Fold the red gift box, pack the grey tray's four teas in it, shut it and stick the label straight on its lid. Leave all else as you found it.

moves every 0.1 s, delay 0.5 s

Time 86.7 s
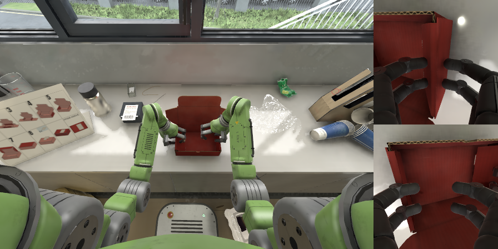C556 R530666341468595501405468505045t518470630i518531630m482531631r482469631e548629267 L488678343529596500404529502024t518520630i518480631m482480631r482519630e455638271 E501556

L497504500500500502500t500500499i500505499m500506498r500497499
L496506500t500492494i500519490m500520490r500486491
L496506500500500502500t500485489i500530481m500530481r500476482
L495506500t500482488i500533478m500533478r500472479
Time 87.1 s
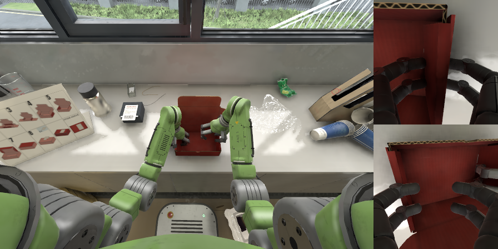C556 R530666341468595501405468505044t518471630i518531630m482531631r482469631e548629267 L488684343503600500400503502024t519518631i518478630m482478631r482519631e459637272 E501556

Lt499485491i500524484m500525484r500476483
Rt500498502 Lt499485493i500520490m500520490r500476485
L500501500499500500500
Li500520489
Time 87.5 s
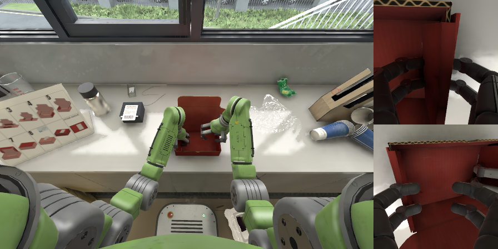C556 R530666342468595501405468504044t518471630i518531630m482531631r482469631e548629267 L487685343501600501400501502020t519516629i518480629m482480629r482515629e459637272 E501556

Lt500486490i500520487m500521487r500476482
hold
Lt500491494i500513493m500514493r500484490
L500503500t500498499i500503499m500503499r500497499
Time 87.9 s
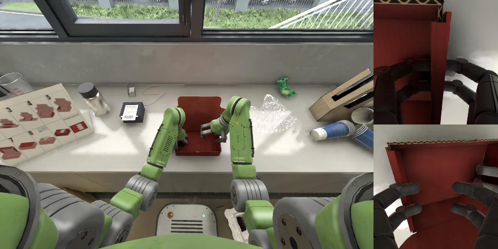C556 R530666342468595502405468504045t519470630i518531630m482531631r482469631e548629267 L486685343499600501400499502005t518511627i518489626m482489626r482510627e459637273 E501556

L500502500t500501500i500500501m500500501r500501500
Lt500502500i500499500m500499500
L500494500t500501500
L500479500t500501500i500499500m500499500
L501464501t501506500i500494500m500494500r500506500
